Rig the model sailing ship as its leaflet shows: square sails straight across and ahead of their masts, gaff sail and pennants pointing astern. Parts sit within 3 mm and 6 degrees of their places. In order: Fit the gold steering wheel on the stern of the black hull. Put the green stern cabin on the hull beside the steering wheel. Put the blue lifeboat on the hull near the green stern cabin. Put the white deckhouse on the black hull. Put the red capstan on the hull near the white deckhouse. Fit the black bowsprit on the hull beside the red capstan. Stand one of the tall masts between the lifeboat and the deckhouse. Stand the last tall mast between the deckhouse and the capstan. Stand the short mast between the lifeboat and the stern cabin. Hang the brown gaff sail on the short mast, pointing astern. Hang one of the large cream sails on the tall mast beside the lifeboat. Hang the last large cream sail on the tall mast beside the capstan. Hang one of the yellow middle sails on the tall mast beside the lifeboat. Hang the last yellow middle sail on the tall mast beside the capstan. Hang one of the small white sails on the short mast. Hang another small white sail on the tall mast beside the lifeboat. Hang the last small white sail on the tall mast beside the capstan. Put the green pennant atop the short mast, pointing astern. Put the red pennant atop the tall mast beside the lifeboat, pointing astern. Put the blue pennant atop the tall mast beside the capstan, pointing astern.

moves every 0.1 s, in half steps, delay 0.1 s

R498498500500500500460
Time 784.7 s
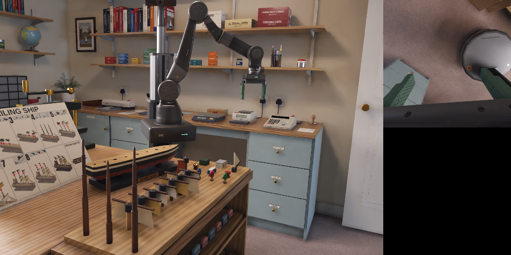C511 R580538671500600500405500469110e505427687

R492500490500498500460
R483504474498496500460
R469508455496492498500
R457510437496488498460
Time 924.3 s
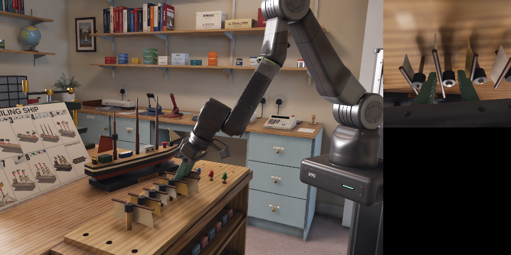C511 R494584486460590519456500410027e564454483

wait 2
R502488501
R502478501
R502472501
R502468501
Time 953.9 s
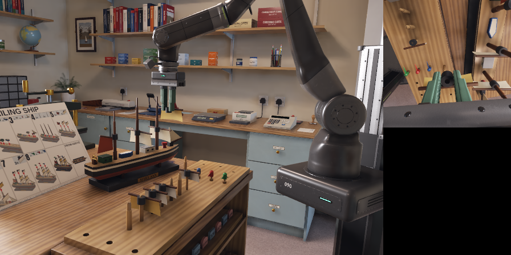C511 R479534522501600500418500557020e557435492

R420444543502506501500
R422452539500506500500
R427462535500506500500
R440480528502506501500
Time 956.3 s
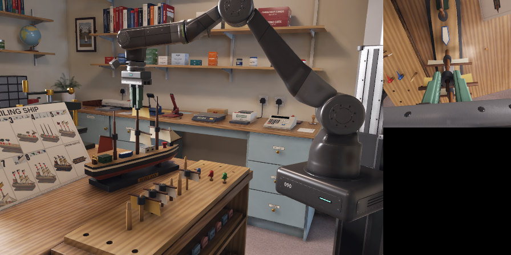C511 R451539537501600501423500564020e533455501

R502534499
R504522499
R504514501
R502512499
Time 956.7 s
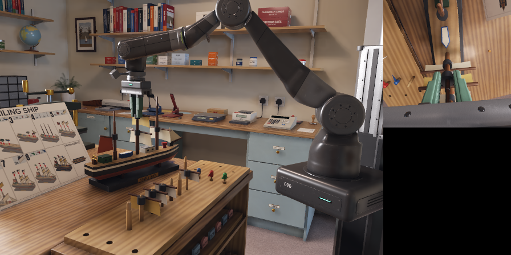C511 R451545537501600501423500564020e532457501

R502506499
hold
hold
hold
hold
R502498499500500500515
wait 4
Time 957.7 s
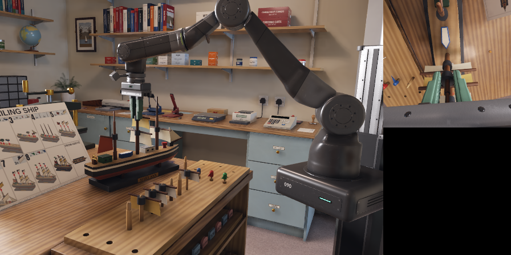C511 R451546537501600501423500564020e531457501

hold
R504496501
R504482501
R502464499
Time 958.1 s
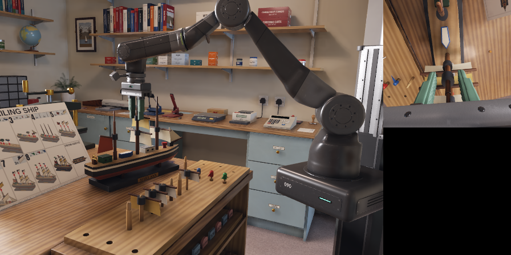C511 R451546537501600501423500564035e531457501

R502448499
R502436499
R502422501
R504414495500500500503
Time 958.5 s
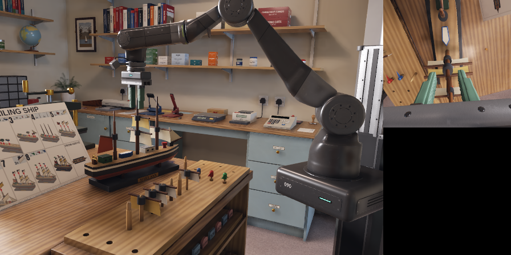C511 R451535537501600501423500564035e534455501

R510430465500498500500
R516458434500496500500
R520492410500494500500
R523520402500494500500
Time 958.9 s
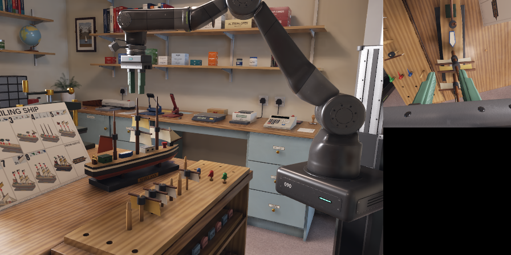C511 R453523528501600502422500562038e538449497

R523534402500494500500
R522538404498494499500
R522540404498494499500
R523540402499494502500
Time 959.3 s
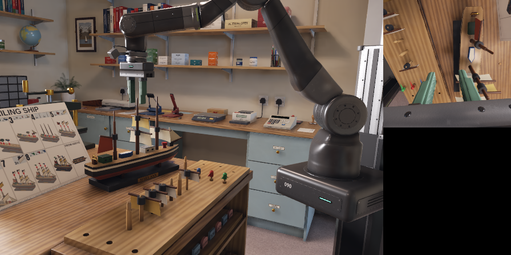C511 R457530507501600501419500559038e543444487

R523540402499494502500
R524540405498494499500
R522540404498494499500
R522542404500494500500
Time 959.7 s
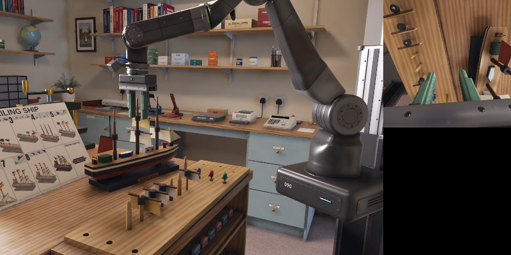C511 R462539486501600501416500555038e546443478

R523540402499494502500
R523540402498494501500
R522542404498494499500
R522546406500494500500
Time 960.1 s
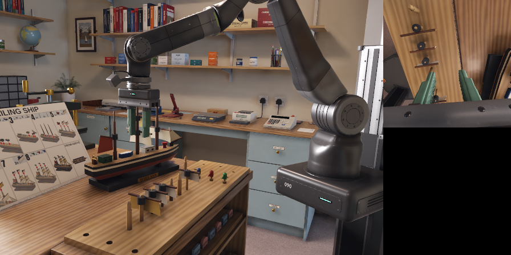C511 R466548466500600501414500551038e546443469

R520552410500494500500
R520556418498494501500
R516562432498494501500
R513562448
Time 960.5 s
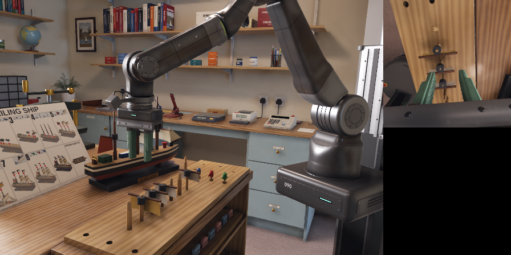C511 R470560447500600500412500547038e545447459

R510556465500496500500
R506548479
R503538490
R503526497498498499500
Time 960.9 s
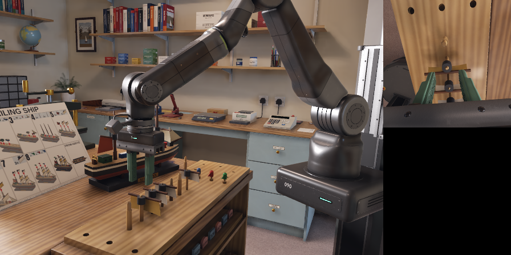C511 R471572440500600501411500545038e541452453

R504512499
hold
hold
R500498500
R500502500
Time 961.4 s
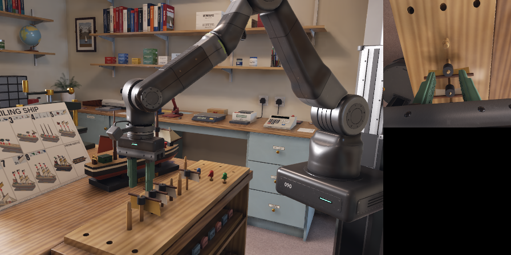C511 R471575440500600500410500544038e539454452

R500516500
R500532500
R500536500
R502532501
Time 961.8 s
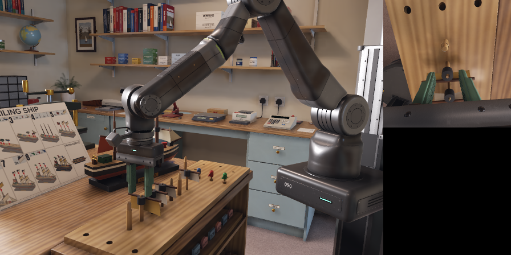C511 R471580440500600500410500544038e537456451

R504520501
R504510501
R502502501
hold
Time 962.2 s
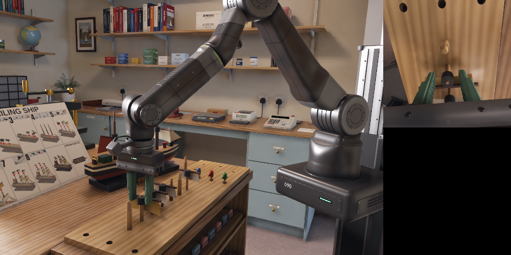C511 R471584440500600500410500544038e535459450

R500498500499500502474
hold
hold
hold
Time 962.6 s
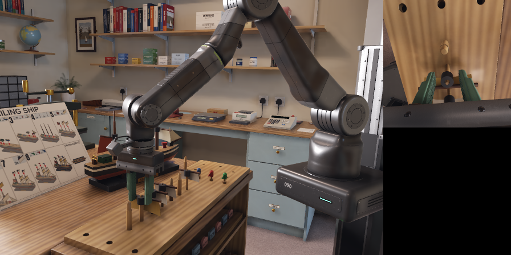C511 R471584440500600500410500544038e535459450

hold
hold
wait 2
R502488501
R502478501
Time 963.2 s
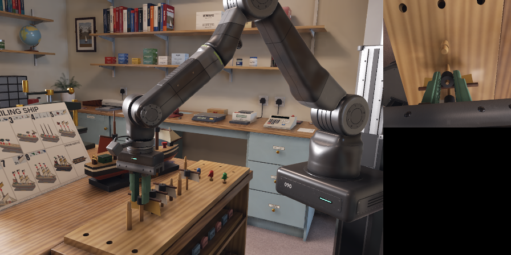C511 R471584440500600500410500544020e535459450

R502472501
R502470501
R503458505
R502448513502502501500
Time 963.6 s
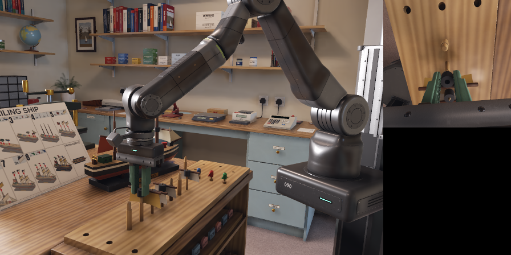C511 R471578440500600500410500544020e537456451

R502440536502504499500
R500436556501504498500
R499436575500504500500
R500438584500504500500
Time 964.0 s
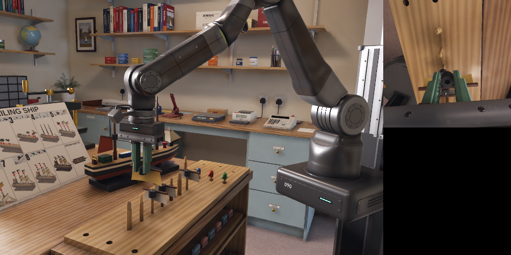C511 R471565449500600500411500546020e542449457

R499442589500506500500
R498444591500506500500
R500446592502506501500
R500446592502504499500
